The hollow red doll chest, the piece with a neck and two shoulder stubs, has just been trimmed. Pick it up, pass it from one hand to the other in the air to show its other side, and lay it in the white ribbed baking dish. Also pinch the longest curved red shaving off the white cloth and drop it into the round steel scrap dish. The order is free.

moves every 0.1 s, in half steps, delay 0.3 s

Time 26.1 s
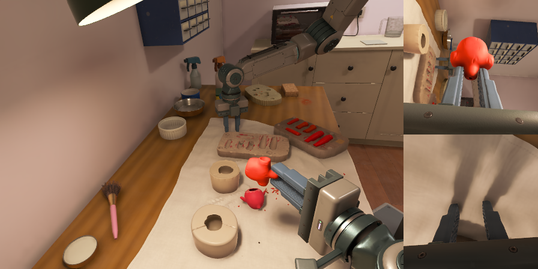C532 R520619450500600500598500520030e605544476 L527572333457502590501400503019e632543313

R503498501500500500497
hold
R503498501500500500497
hold
R502498499501500502497
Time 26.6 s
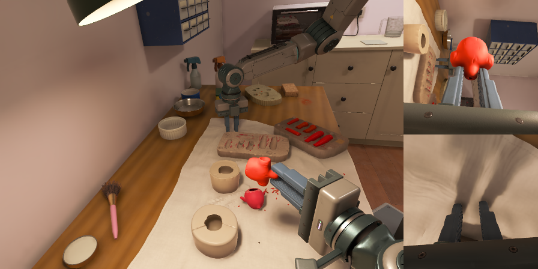C532 R520619450500600500598500520021e605544476 L527572333457502590501400503019e632543313

hold
R502498499501500502497
hold
R500498500500500500500
hold
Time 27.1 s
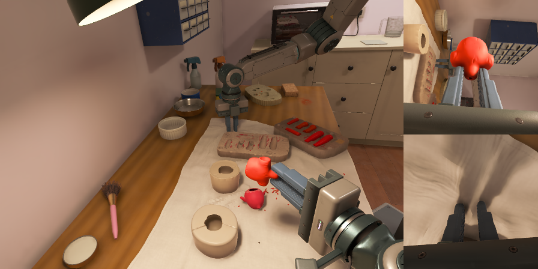C532 R520619450500600500598500520016e605544476 L527572333457502590501400503019e632543313

hold
hold
hold
hold
R501490502500500500524
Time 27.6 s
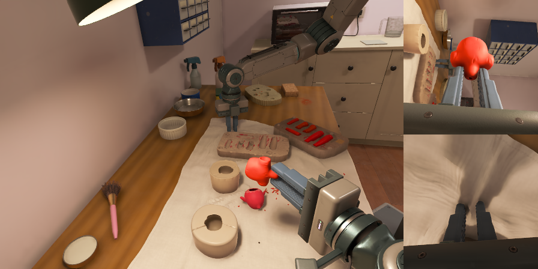C532 R520619450500600500598500520013e605544476 L527572333457502590501400503019e632543313

R501482504
R495474511
R492470520
R477474542
R465484562
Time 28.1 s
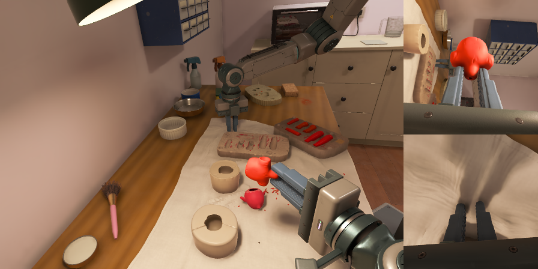C532 R520618450500600500598500520021e605544476 L527572333457502590501400503019e632543313

R454492579
R450496584
R459504575
R468508560
R482514541
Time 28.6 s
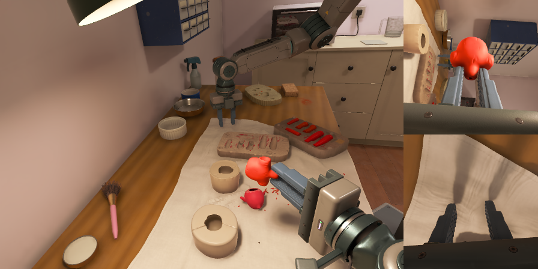C532 R515615459500600500598500520037e601539481 L527572333457502590501400503019e632543313

R489512527
R496510515
R500504507
hold
hold
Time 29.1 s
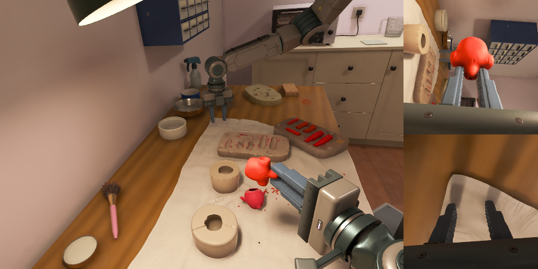C532 R509617470500600500598500520037e595536483 L527572333457502590501400503019e632543313

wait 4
R502496499
hold
hold
R503498498
R503502498
R502504496
R503504498
R503504498
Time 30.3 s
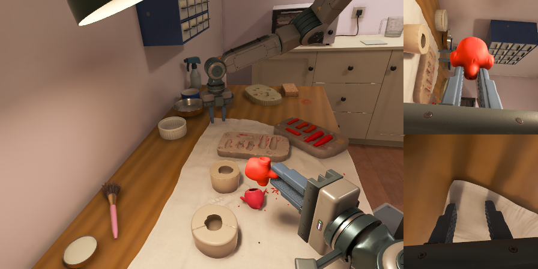C532 R508618471500600500598500520037e594536482 L527572333457502590501400503019e632543313

R502502499
R502504499
R502502499
R502502499500500500496
hold
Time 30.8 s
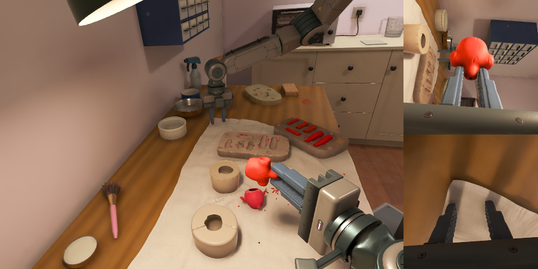C532 R508619471500600500598500520037e594537481 L527572333457502590501400503019e632543313

hold
R503500501
R503500501500500500496
hold
R504500499500500500496
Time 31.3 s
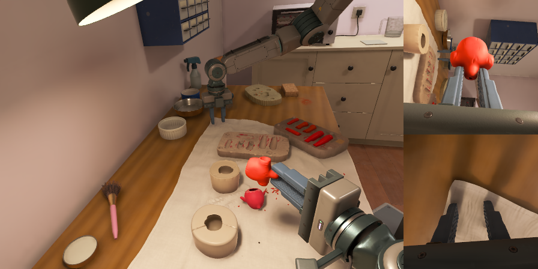C532 R508619471500600500598500520033e594537481 L527572333457502590501400503019e632543312

hold
R504502499500500500496
hold
R503500501500500500496
hold
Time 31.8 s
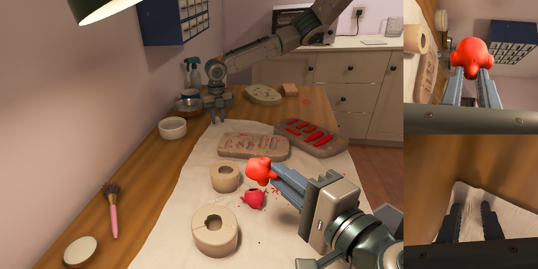C532 R508619471500600500598500520025e594537481 L527572333457502590501400503019e632543313

R502500499500500500496
R502502499
R502502499500500500497
R503500501
R503500501500500500497
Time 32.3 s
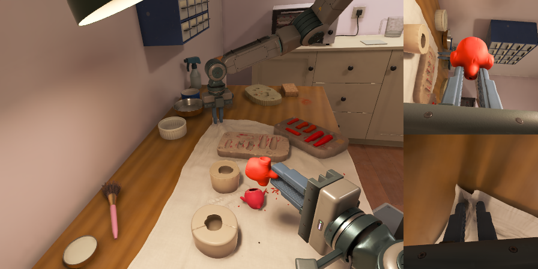C532 R508619471500600500598500520013e594537481 L527572333457502590501400503019e632543313

hold
R503502501500500500497
hold
R503500501
hold
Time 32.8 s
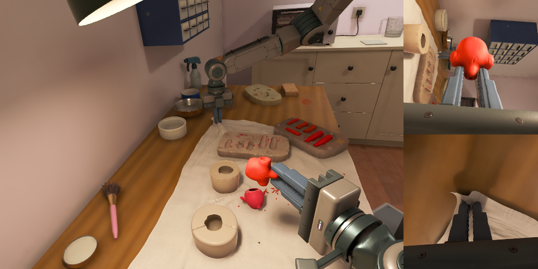C532 R508619471500600500598500520005e594537481 L527572333457502590501400503019e632543313

hold
R503500501500500500506
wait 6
R504486492
R506474484
R507456474
R510444464
R512438456
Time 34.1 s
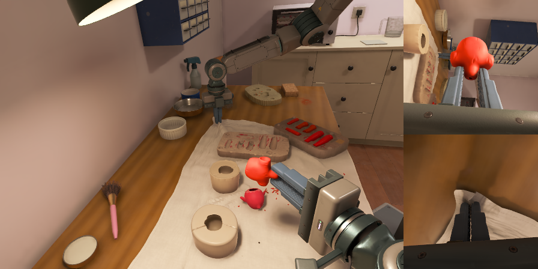C532 R508618470500600500598500520002e594537481 L527572333457502590501400503019e632543313

R513438448
R514442438
R515448430
R518454418
R520458412
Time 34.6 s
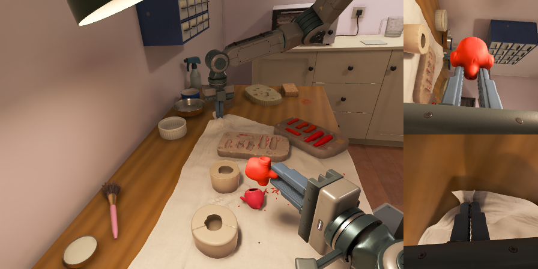C532 R510608463500600500598500520002e597536484 L527572333457502590501400503019e632543313

R521464409
R521472409
R519486413
R517498417
R515512422
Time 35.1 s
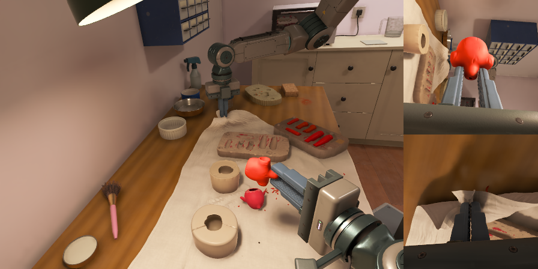C532 R513600447500600500598500521002e598540479 L527572333457502590501400503019e632543313

R516524427
R515530430
R515534432
R513530441
R513526451
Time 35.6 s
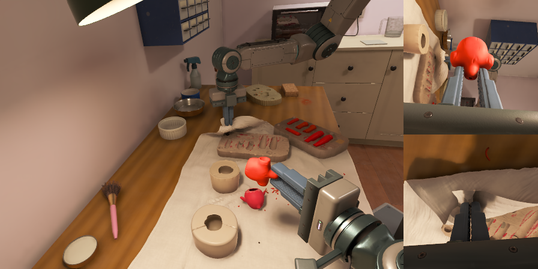C532 R516602431500600500598500520002e600546467 L527572333457502590501400503019e632543313

R509516467
hold
hold
hold
hold
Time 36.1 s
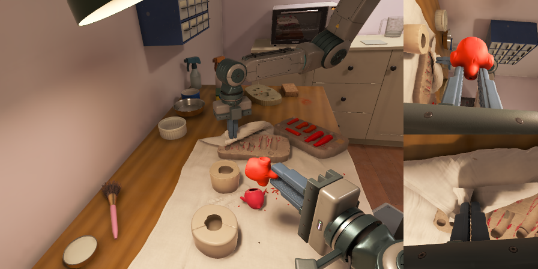C532 R518608421500600500598500520002e602550456 L527572333457502590501400503019e632543313

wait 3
R503502498501500502490
R503508498
R504514495
R502514496500500500520
hold
hold
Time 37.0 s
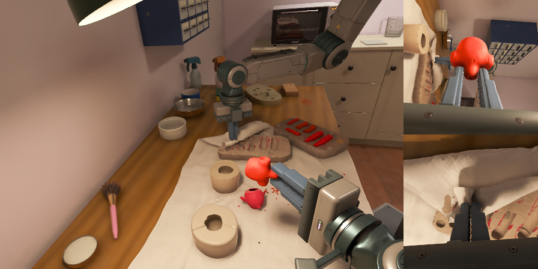C532 R518609421500600500598500520002e602551455 L527572333457502590501400503019e632543313

hold
hold
hold
R503496501
R504486502
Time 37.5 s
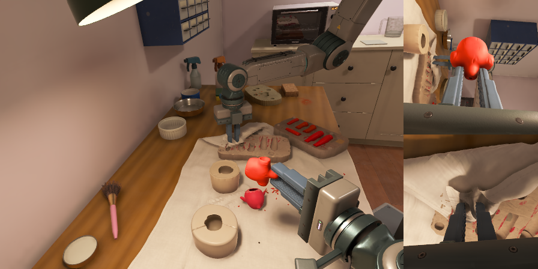C532 R518611420500600500598500520022e603551454 L527572333457502590501400503019e632543313

R504474507
R504464521
R507462539
R512472564
R513484588
R516496603
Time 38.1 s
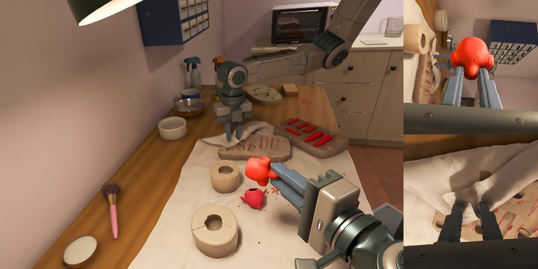C532 R518608421500600500598500521022e603551456 L527572333457502590501400503019e632543313

R516500607
R515502598
R513500580
R509500554
hold
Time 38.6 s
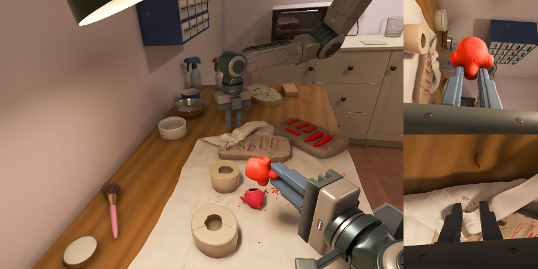C532 R520605437500600500598500520022e604546472 L527572333457502590501400503019e632543313

hold
hold
hold
R498524501500494500500
R495552503500488500500
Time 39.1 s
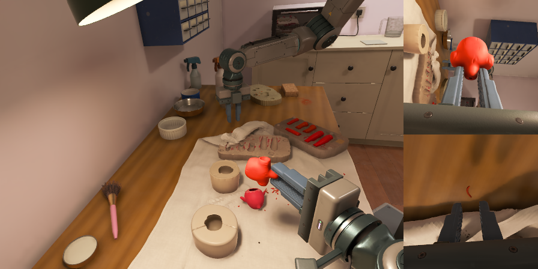C532 R522606448500600500598500521022e606541482 L527572333457502590501400503019e632543312

R496568501500488500500
R498564501
R502544499
hold
R502506499500498500500
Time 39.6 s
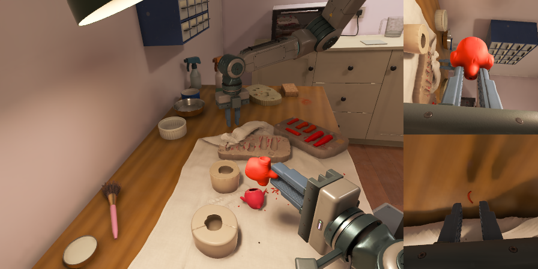C532 R521612449500600500597500525022e605543478 L527572333457502590501400503019e632543313

hold
hold
hold
hold
R502498499
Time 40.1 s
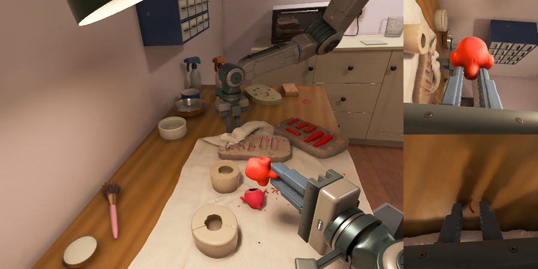C532 R521618449500600500596500527022e605544476 L527572333457502590501400503019e632543313

hold
R503500501
R503500501
R503502501
R502502499
hold
R502500499
R503500501
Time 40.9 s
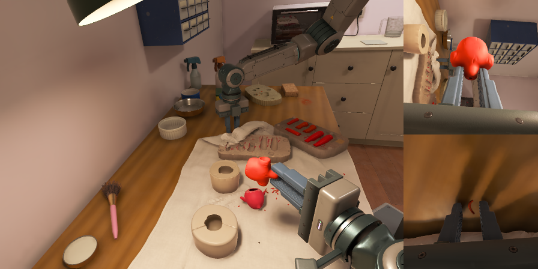C532 R521619449500600500596500527022e605544475 L527572333457502590501400503019e632543313

R503502501
R503504501
R502498499
hold
hold
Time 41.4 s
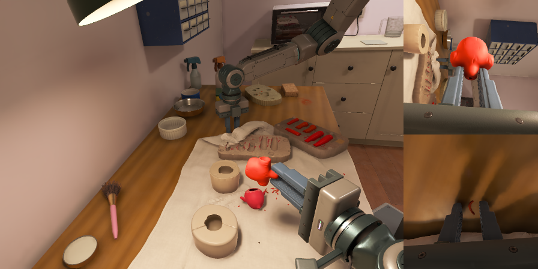C532 R521619449500600500596500527022e605544475 L527572333457502590501400503019e632543313

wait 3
R503496501
R503496501501500502485
hold
hold
R502496499500500500500
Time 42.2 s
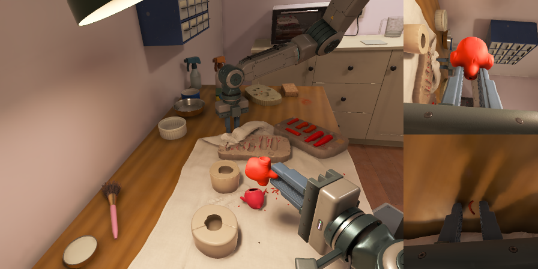C532 R521619449500600500596500527022e605544475 L527572333457502590501400503019e632543313

hold
hold
hold
R502496499
R502490499
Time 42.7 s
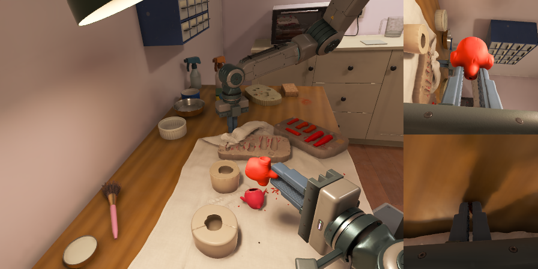C532 R521619449500600500596500527004e605544475 L527572333457502590501400503019e632543313

R502480499
R504472499
R504474499
hold
hold
hold
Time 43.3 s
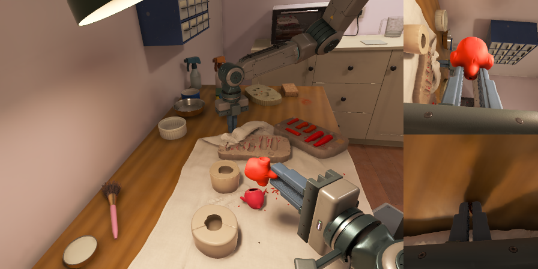C532 R520617449500600500596500527004e605544476 L527572333457502590501400503019e632543313

hold
hold
R498470504501498502500
R496444508504496502500
R491410516505492504500
R487394521509490506500
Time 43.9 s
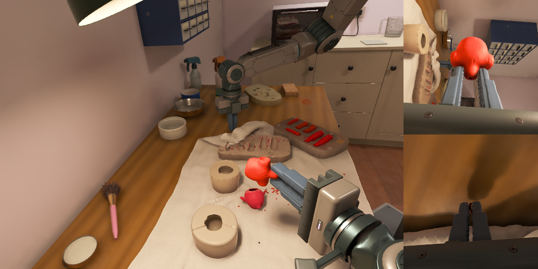C532 R521615449500600500596500527004e605543477 L527572333457502590501400503019e632543313

R481398532511484509500
R474418544515480512500
R466446557519474514500
R459472568523468516500
R453488574524466518500
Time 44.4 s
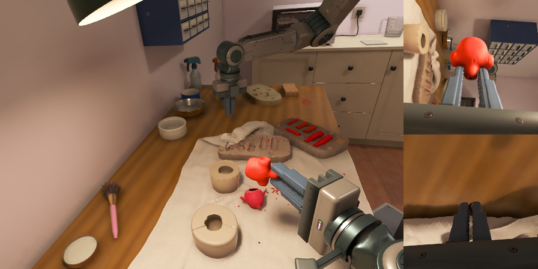C532 R518599452496600505594502533004e604539484 L527572333457502590501400503019e632543313

R451496578527464518500
R451498578527464518500
R452498580528462520500
R451498578528462520500
R451498578526462521500
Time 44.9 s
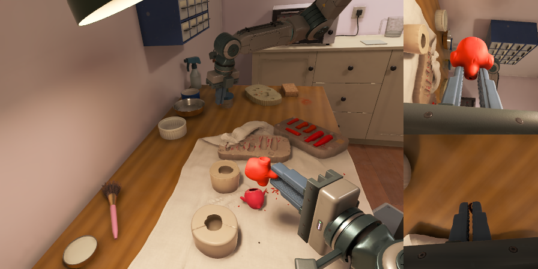C532 R509595466483597517585505553004e602534491 L527572333457502590501400503019e632543313

R450498577525464519500
R452500575525464519500
R453506570524468518500
R452516566520472516500
R453530556515478512500
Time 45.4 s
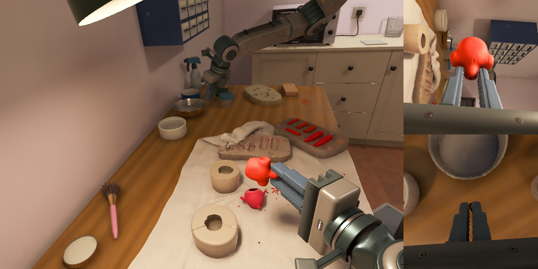C532 R499595481465590527568504573004e603530495 L527572333457502590501400503019e632543312

R453544548511484509500
R453558538
R455566533
R460564527
R468554521500500500530
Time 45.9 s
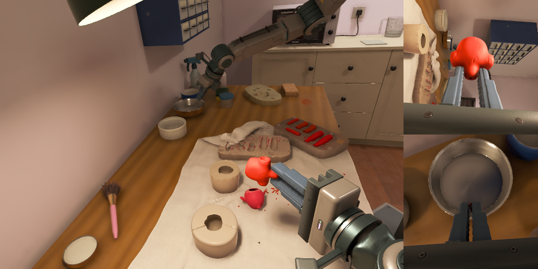C532 R489601493453583530555501584004e601530495 L527572333457502590501400503019e632543312

R482536512
R492516506
hold
hold
hold
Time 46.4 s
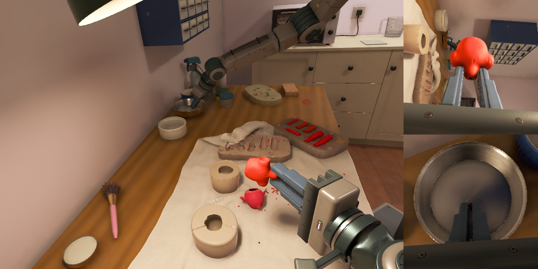C532 R482612498452582530554500584004e594534485 L527572333457502590501400503019e632543313

hold
hold
hold
hold
hold
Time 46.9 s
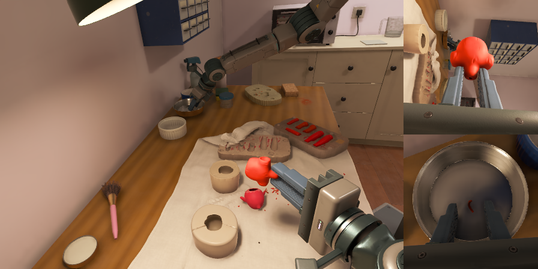C532 R482612498452582531554500584034e593534484 L527572333457502590501400503019e632543313

hold
hold
hold
hold
hold
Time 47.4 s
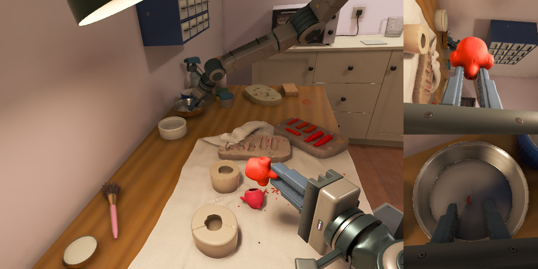C532 R482612498452582530554500584034e593534484 L527572333457502590501400503019e632543312

hold
hold
hold
hold
hold
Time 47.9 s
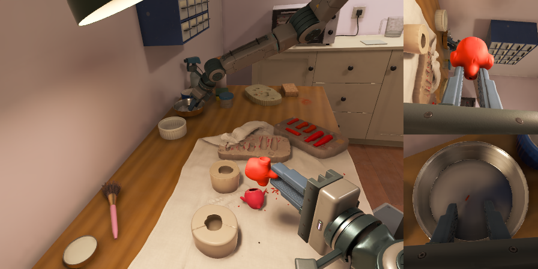C532 R482612498452582531554500584034e593534484 L527572333457502590501400503019e632543312

hold
hold
hold
hold
hold
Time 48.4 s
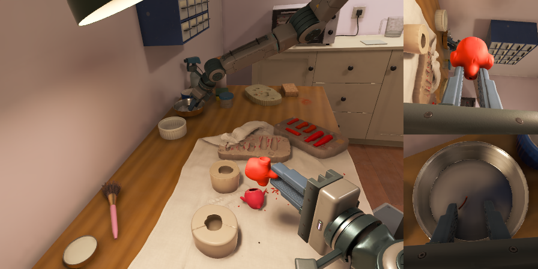C532 R482612498452582531554500584034e593534484 L527572333457502590501400503019e632543312

hold
hold
hold
hold
hold
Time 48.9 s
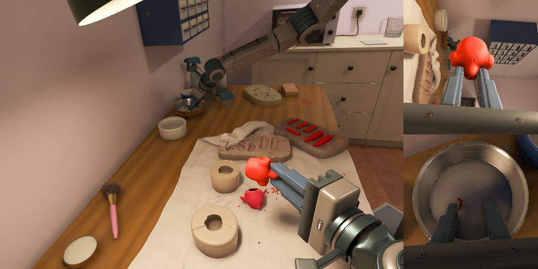C532 R482612498452582531554500584034e593534484 L527572333457502590501400503019e632543312

hold
hold
hold
hold
hold
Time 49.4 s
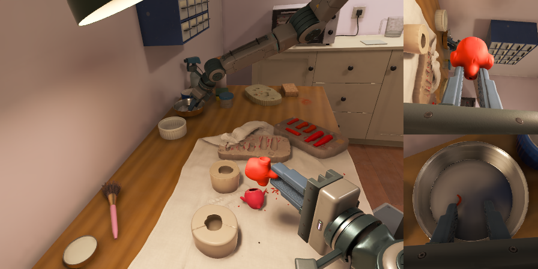C532 R482612498452582531554500584034e593534484 L527572333457502590501400503019e632543312

hold
hold
hold
hold
hold
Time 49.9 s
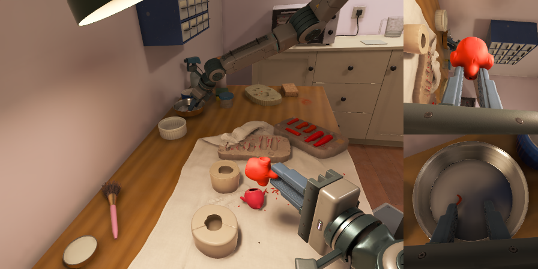C532 R482612498452582531554500584034e593534484 L527572333457502590501400503019e632543312

hold
hold
hold
hold
hold
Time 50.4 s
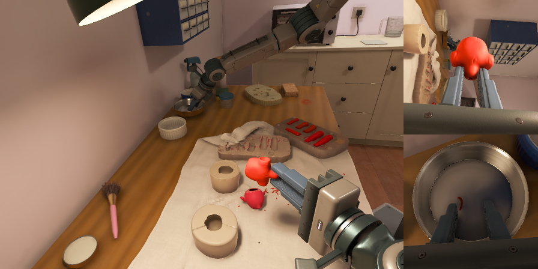C532 R482612498452582531554500584034e593534484 L527572333457502590501400503019e632543312

hold
hold
hold
hold
hold
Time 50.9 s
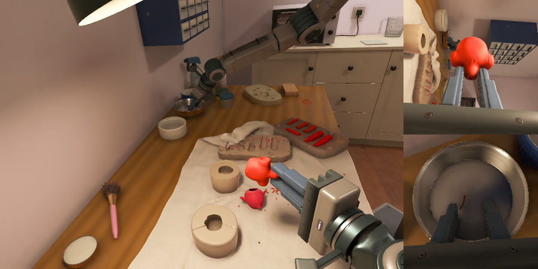C532 R482612498452582531554500584034e593534484 L527572333457502590501400503019e632543312

hold
hold
hold
hold
R508470497501498502500
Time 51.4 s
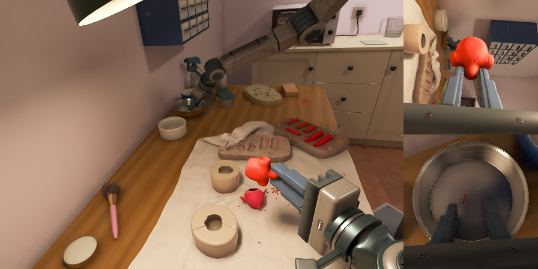C532 R482612498452582531554500584034e593534484 L527572333457502590501400503019e632543312

R513442491501496502500
R518410483501494502500
R518396469502488503500
R498412443502478506500
R477440415503468508500
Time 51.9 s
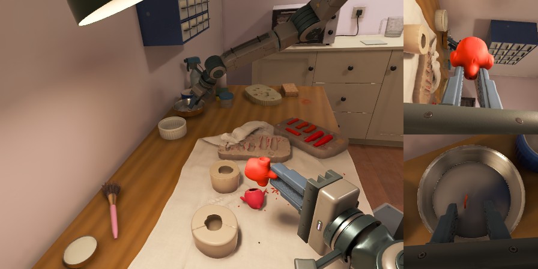C532 R482608498451582530553500585034e594533486 L527572333457502590501400502019e632543312

R452472388503460508500
R438490375504456509500
R439500380504458509500
R449502399504464509500
R469500432502476506500
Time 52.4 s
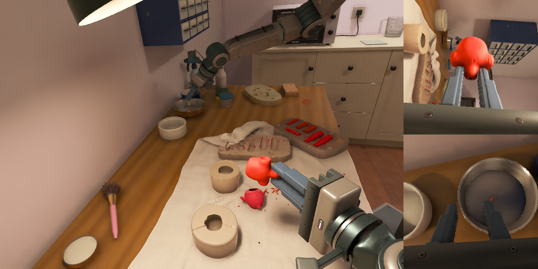C532 R479595484443579522537501593034e598531492 L527572333457502590501400503019e632543312

hold
hold
hold
R502496499
hold
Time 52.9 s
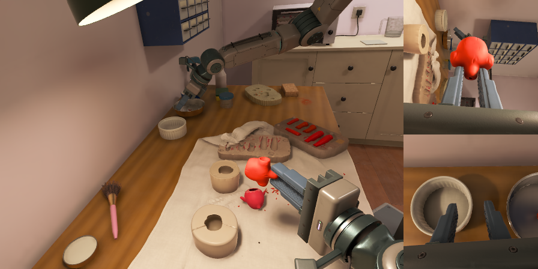C532 R471596468437576512519500598034e593537481 L527572333457502590501400503019e632543313

hold
hold
hold
hold
hold
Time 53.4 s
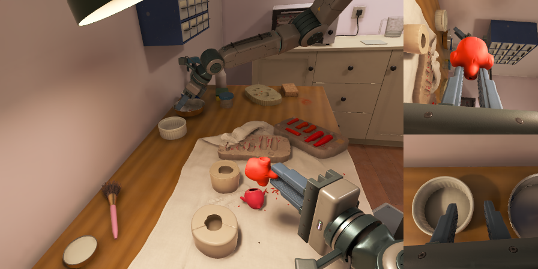C532 R471596468437576512518500598034e593537480 L527572333457502590501400503019e632543313

hold
hold
hold
hold
hold
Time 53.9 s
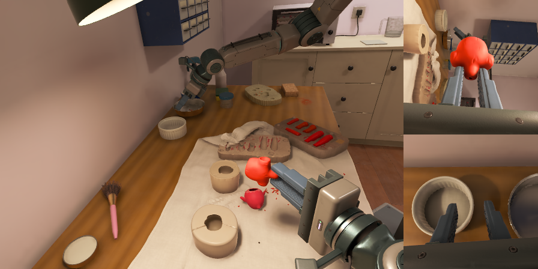C532 R471596468437576512518500598034e593537480 L527572333457502590501400503019e632543313

R493510500
R481524501
R468544502502498499500
R463554503
R471560503
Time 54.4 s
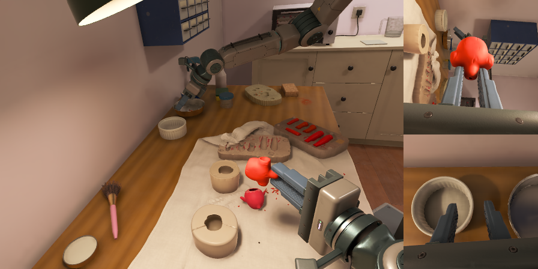C532 R470597468437576512518500598034e593537480 L527572333457502590501400503019e632543313

R481558501
R491550501
R496540501
R500524500
hold
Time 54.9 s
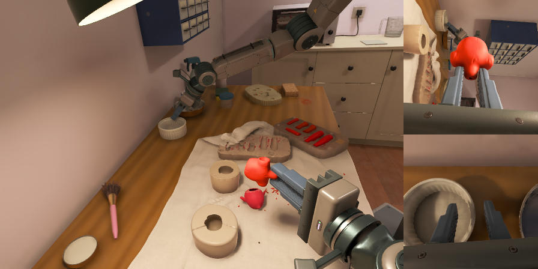C532 R464608469437577512518500598034e586538471 L527572333457502590501400503019e632543313

hold
R503498501500500500494
hold
hold
hold
